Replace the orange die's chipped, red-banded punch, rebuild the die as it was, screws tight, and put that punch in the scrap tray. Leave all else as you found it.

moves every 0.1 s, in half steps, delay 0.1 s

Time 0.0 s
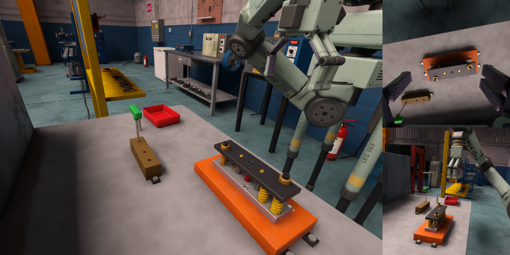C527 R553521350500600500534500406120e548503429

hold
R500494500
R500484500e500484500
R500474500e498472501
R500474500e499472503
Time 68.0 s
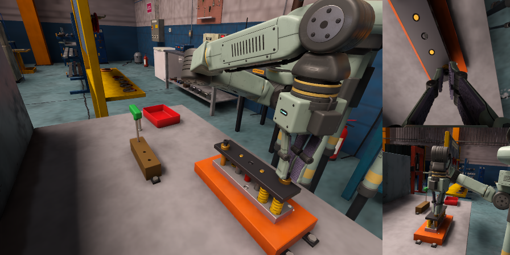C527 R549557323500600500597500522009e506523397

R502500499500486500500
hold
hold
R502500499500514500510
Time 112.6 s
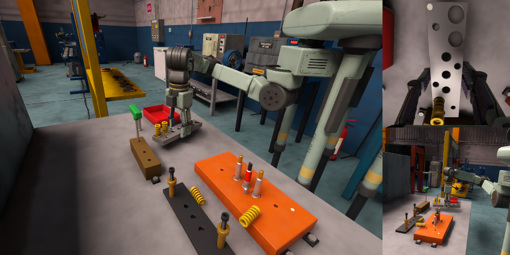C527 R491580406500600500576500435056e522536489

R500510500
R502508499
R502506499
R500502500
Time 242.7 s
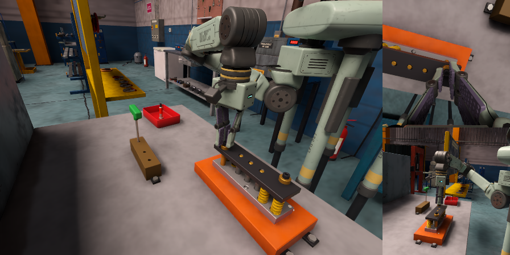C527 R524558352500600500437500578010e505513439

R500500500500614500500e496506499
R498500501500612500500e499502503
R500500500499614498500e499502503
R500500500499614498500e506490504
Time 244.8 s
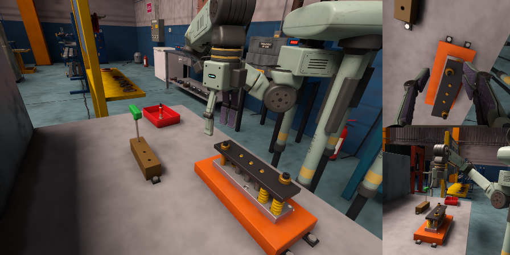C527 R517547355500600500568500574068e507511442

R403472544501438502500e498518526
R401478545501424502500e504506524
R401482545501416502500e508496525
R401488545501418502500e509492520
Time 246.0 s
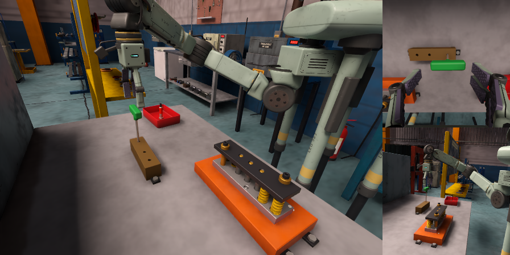C527 R461544381501600500451500587092e506516451

R498554501499500503500
R500544500
R500528500
R502514499
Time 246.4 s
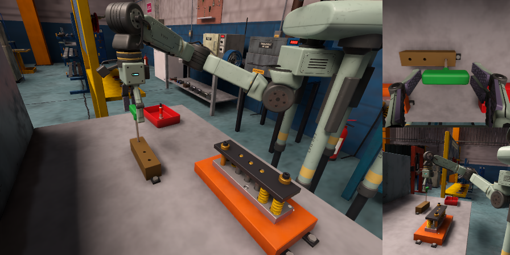C527 R460555381500600500450500586092e505521454

hold
R500500500
hold
R500500500500500500470
hold
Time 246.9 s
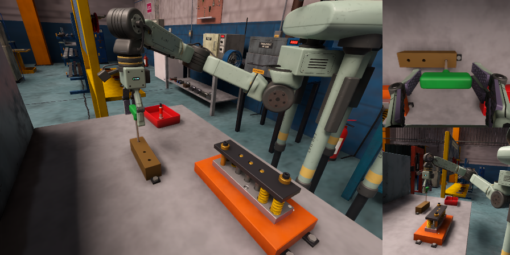C527 R460557381500600500450500587092e505522455

hold
hold
hold
hold
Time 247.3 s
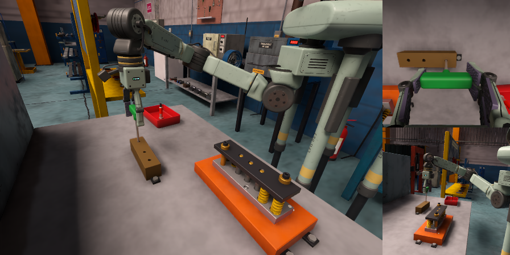C527 R460557381500600500450500587075e505522455

hold
hold
R500498500
R500486500
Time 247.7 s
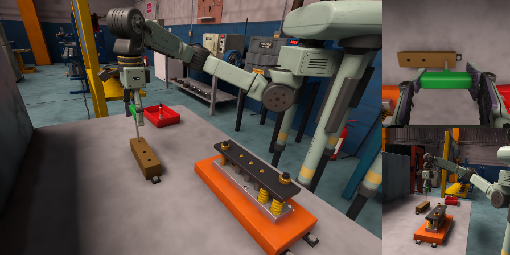C527 R460557381500600500450500587074e505522455

R500470500
R500452500
R499444498
R501444497500496500500
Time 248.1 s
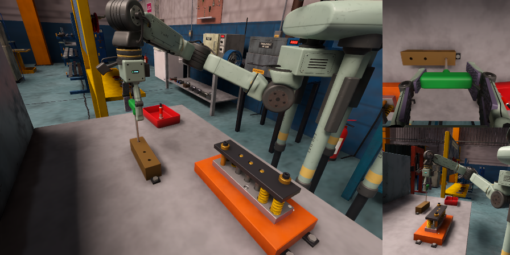C527 R460551381500600500450500587074e506519454

R509448495502486499500
R530454482502458499500
R549460465500426500500
R567464453500404500500
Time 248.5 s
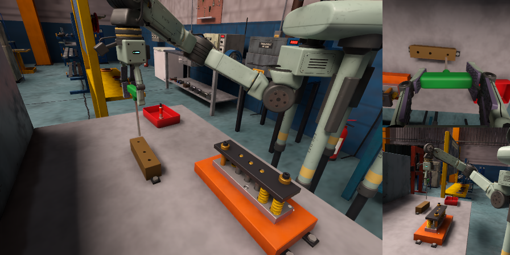C527 R463540379500600500438500578074e507514450

R577470447500392500500e504482480
R581476446500388500500e503484476
R585478445500384500500e496496468
R582480443499384498500e492500463
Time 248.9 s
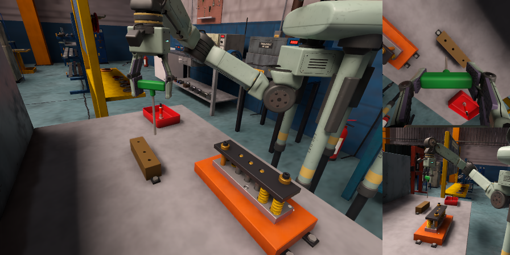C527 R479533369499600500401499513074e507511445

R582482443499386498500e497490459
R584484443500386500500e500488456
R585486445500386500500e501490451
R584486443500384500500e502488447
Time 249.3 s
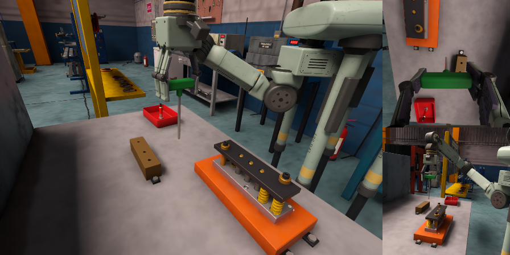C527 R496529357500600500425500434074e507510436

R582488443500388500500e503490444
R582490443500386500500e503492440
R584490443500386500500e507492437
R583488445500388500500e510490436
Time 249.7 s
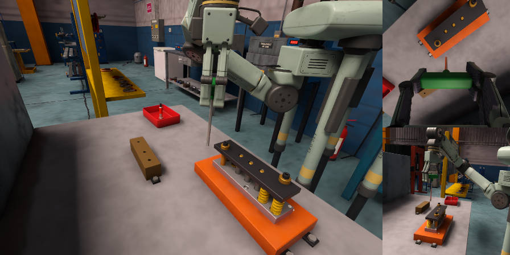C527 R515527345499600500501500400074e507508424

R585490445500386500500e515492430
R582490443499386498500e519492429
R581492444499388498500e521492428
R581492446500386500500e525492429
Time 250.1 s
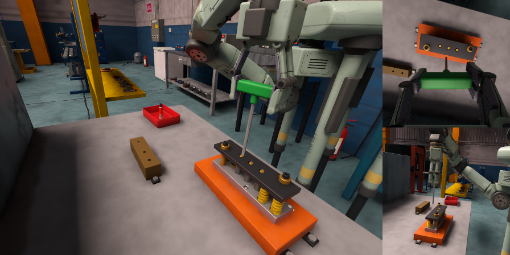C527 R533524333500600500575500434074e510506409

R574494450498394501500e526494437
R557496462498416501500e522496451
R534496476500446500500e515498470
R515498489499472498500e508500485
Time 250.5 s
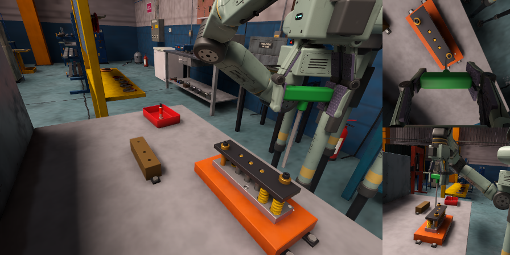C527 R548523322499600500600501503074e516504396

R505500496
hold
hold
hold
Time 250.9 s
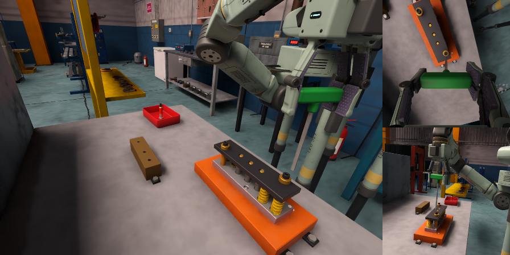C527 R550523321500600500599500515074e517504394

R497508505501498502500
R497518509503498501500
R497520509502498499500
R497518505
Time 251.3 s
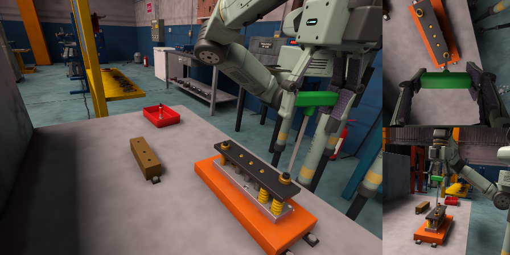C527 R550526322500600501599500516074e516505394

R499516503
R500512500
R500506500
hold
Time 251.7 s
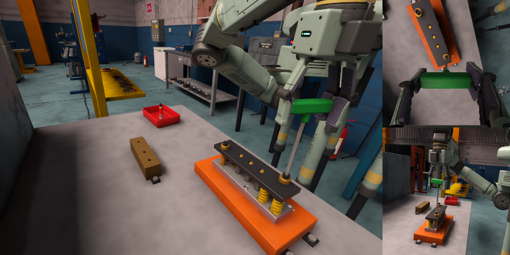C527 R550529323500600501599500516074e514507395

hold
R500500500502522499500
R500500500502550499500
R500500500500580500500
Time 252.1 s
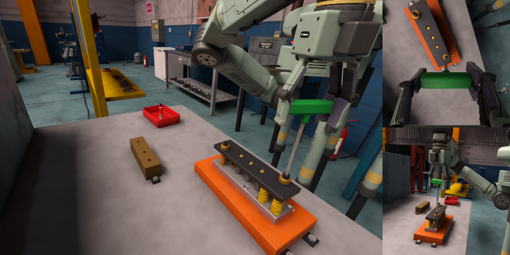C527 R550529323500600501599500511074e514507396

R500500500500600500500
R498500501500608500500e507480515
R498500501500610500500e497502503
R498500501500612500500e499500503
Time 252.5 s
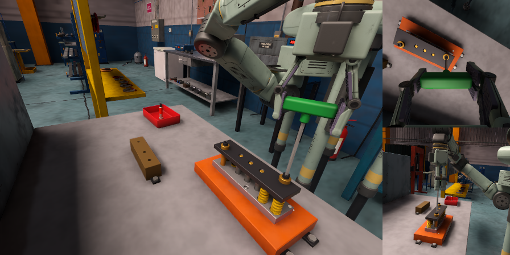C527 R549529323501600501577500437074e516501400

R500500500500612500500e499498504
R500500500500614500500e496504501
R500500500500610500500e499500504
R500500500500610500500e500498506
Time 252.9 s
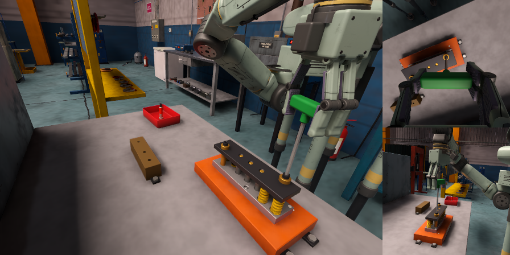C527 R549529323501600500506500400074e516502400

R501500502500614500500e497504503
R501500502500612500500e496508499
R500500500500614500500e499500504
R500500500500612500500e501498502
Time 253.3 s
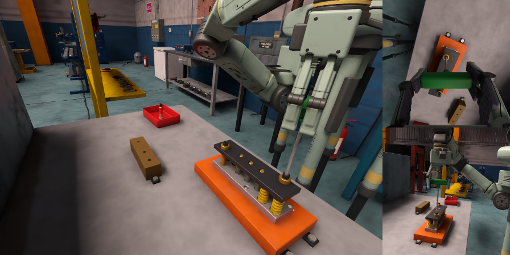C527 R549529323501600499430500428074e515502400

R500500500500614500500e497502499
R500500500500614500500e501496502
R500500500500612500500e503496501
R502500499500612500500e501502497
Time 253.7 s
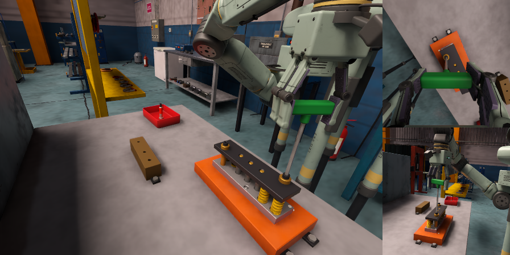C527 R550529323500600499400500505074e515501400

R500500500500604500500e501500497
R500500500500568500500
hold
hold
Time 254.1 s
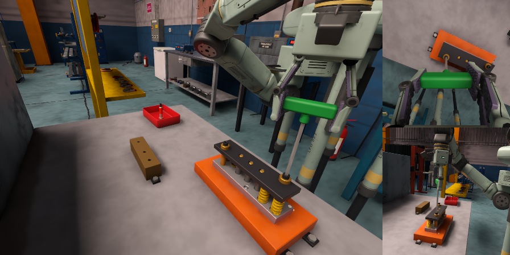C527 R550529323500600499420500560074e516501401

hold
R500500500501516502500
R500500500501538502500e501502496
R500500500500568500500e498508492
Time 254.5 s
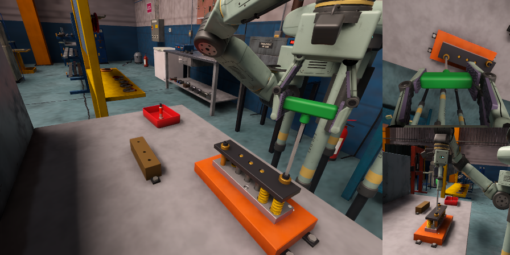C527 R550529323499600499426500567074e516500401

R499500498500590500500e498506494
R499500498500584500500
R500500500500562500500e502498499
R498500501500532500500
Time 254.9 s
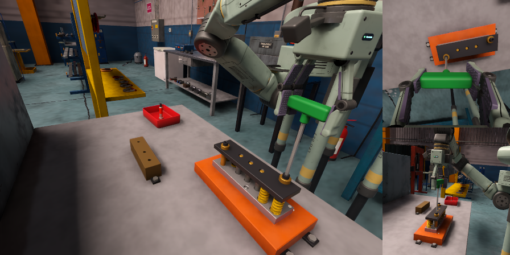C527 R550529323499600500472500596074e516501400

R498500501500514500500
hold
hold
R498500501500518500500
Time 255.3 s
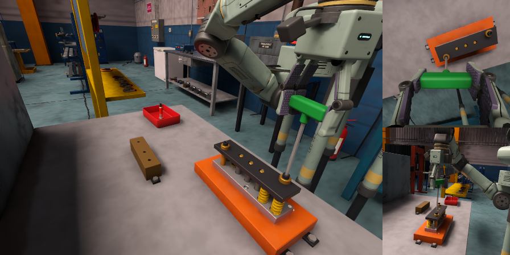C527 R550529323499600500480500598074e516501400

R500500500500534500500e503492503
R500500500500544500500e498506494
R498500501500546500500e496508495
R498500501500534500500
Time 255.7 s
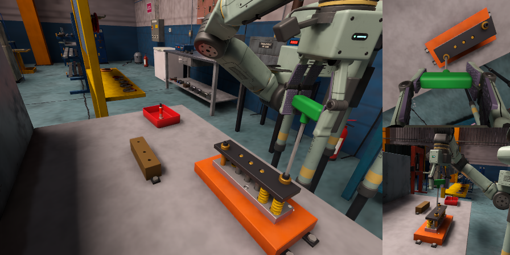C527 R550529323499600500502500600074e516501399

hold
hold
R498500501500494500500
R498498501500486500500
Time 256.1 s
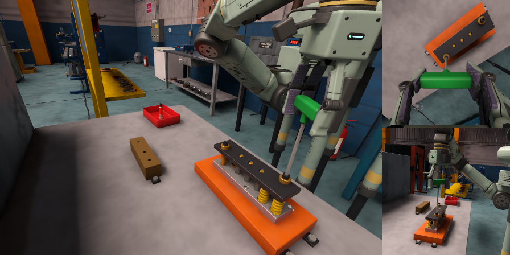C527 R550529323499600501509500600074e516501399

R498486501500488500500
R498476501500492500500
R496474506499488503500
R493480511501476502500
